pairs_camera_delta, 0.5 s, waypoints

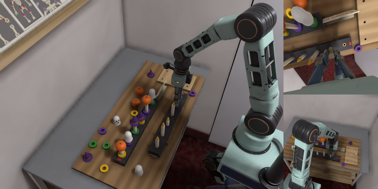R 180 18 1257, 1 68 73, 42 -66 62, 20. Base. Camera 1035, -1 -68 -73

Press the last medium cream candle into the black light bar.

position x=+6 y=-70 z=-4 rotation rx=+0.1 ry=+0.0 rz=+0.0 grip=+9 | base forward=+0 left=+0 turn_left=+0.0
